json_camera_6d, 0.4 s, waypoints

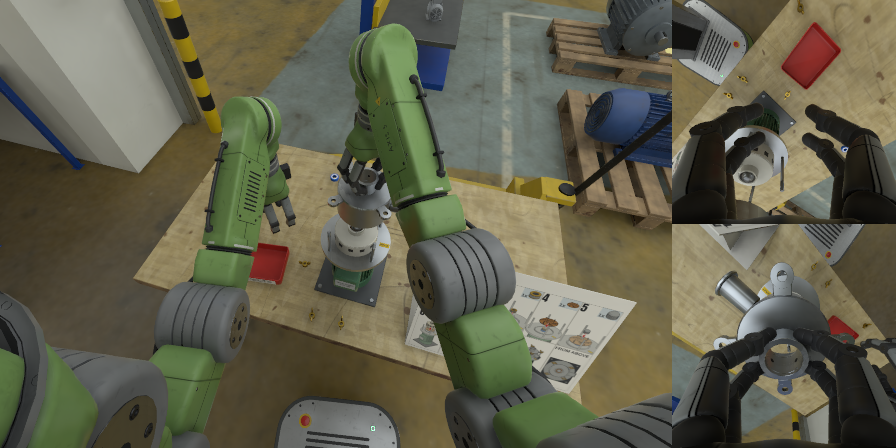R 63 -88 650, -1 56 83, -88 39 -27, 16, tips 20 -15 144, 18 18 145, -18 20 145, -18 -20 146. L -136 -22 718, 0 56 83, -48 -73 49, 44, tips 18 30 147, 18 -30 147, -18 -29 147, -18 30 147. Base. Head 6 56. Camera 1649, 0 -56 -83
{"right": {"position": [0.063, -0.088, 0.650], "rotation": [0.474, 0.730, -0.493, -0.881, 0.387, -0.273], "gripper": 0.016, "thumb": [0.020, -0.015, 0.144], "index": [0.018, 0.018, 0.145], "middle": [-0.018, 0.020, 0.145], "ring": [-0.018, -0.020, 0.146]}, "left": {"position": [-0.136, -0.022, 0.718], "rotation": [-0.880, 0.395, -0.265, -0.475, -0.728, 0.493], "gripper": 0.044, "thumb": [0.018, 0.030, 0.147], "index": [0.018, -0.030, 0.147], "middle": [-0.018, -0.029, 0.147], "ring": [-0.018, 0.030, 0.147]}, "base": [0.000, 0.000, 0.000], "head": [0.097, 0.975]}

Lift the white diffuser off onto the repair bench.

{"right": {"position": [0.154, -0.114, 0.659], "rotation": [0.473, 0.728, -0.496, -0.881, 0.389, -0.269], "gripper": 0.001, "thumb": [0.018, 0.012, 0.128], "index": [0.018, -0.025, 0.118], "middle": [-0.018, -0.025, 0.116], "ring": [-0.018, 0.026, 0.116]}, "left": {"position": [-0.019, -0.029, 0.725], "rotation": [-0.880, 0.392, -0.267, -0.474, -0.728, 0.494], "gripper": 0.044, "thumb": [0.018, 0.030, 0.147], "index": [0.018, -0.029, 0.147], "middle": [-0.018, -0.030, 0.147], "ring": [-0.018, 0.030, 0.146]}, "base": [0.000, 0.000, 0.000], "head": [0.096, 0.975]}
